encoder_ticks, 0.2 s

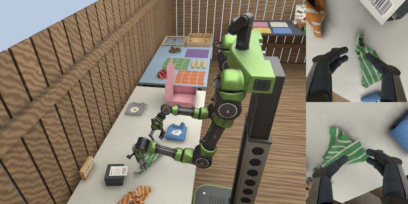R joints -12 1 102 28 -65 145, 517 -68 102, 4 11 -99, -71 -70 -11, 44, tips 0 -31 145, 12 30 147, -12 30 147. L joints 1 9 93 28 -72 134, 570 176 98, 0 0 -100, 73 -69 0, 41, tips 0 29 146, 12 -29 147, -12 -29 147. Torso joints 715. Base. Camera 152 1161 1299, 24 -79 -56, -97 -24 -7
1915,2054,3203,2367,1312,3696,44,0,-31,145,12,30,147,-12,30,147,2054,2146,3102,2366,1226,3578,41,0,29,146,12,-29,147,-12,-29,147,715,0,0,2048

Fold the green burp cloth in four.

1948,2063,3160,2511,1288,3534,42,0,-30,145,12,29,147,-12,30,146,2064,2163,3069,2386,1221,3535,39,0,27,145,12,-28,147,-12,-27,147,715,0,0,2048
